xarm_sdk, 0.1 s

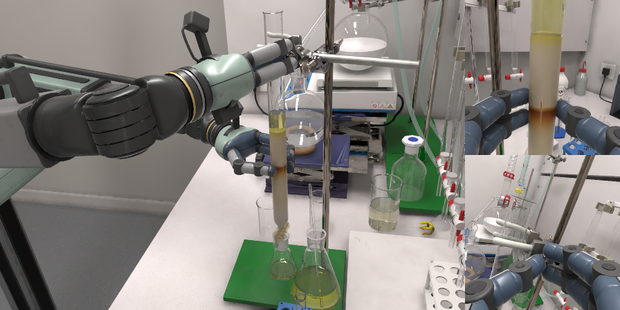R 799 -103 442, 50 87 0, 81 -46 37, 0, tips 0 -6 144, 12 9 147, -12 7 146. L 780 -55 245, 77 -64 0, -64 -77 0, 21, tips 0 19 145, 12 -19 146, -12 -19 146. Camera 899 -654 607, -27 83 -48, 96 26 -9
right.set_servo_cartesian([799.4, -103.1, 442.0, 90.3, -68.0, 150.0])
right.set_gripper_position(0)
right.move_thumb(0.0, -5.7, 143.6)
right.move_index(11.5, 8.9, 146.7)
right.move_middle(-11.5, 6.6, 145.9)
left.set_servo_cartesian([780.5, -54.7, 245.0, 10.6, -90.0, 129.7])
left.set_gripper_position(140)
left.move_thumb(0.0, 19.2, 144.9)
left.move_index(11.5, -18.7, 146.3)
left.move_middle(-11.5, -18.6, 146.4)

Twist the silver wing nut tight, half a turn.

right.set_servo_cartesian([802.5, -101.6, 441.6, -87.4, -83.6, -32.4])
right.move_thumb(0.0, 0.7, 140.6)
right.move_index(11.5, -0.1, 142.9)
right.move_middle(-11.5, -1.6, 142.4)
left.set_servo_cartesian([780.7, -54.5, 245.0, 51.2, -90.0, 89.0])
left.set_gripper_position(42)
left.move_thumb(0.0, 7.7, 140.7)
left.move_index(11.5, -10.4, 144.0)
left.move_middle(-11.5, -10.2, 143.9)
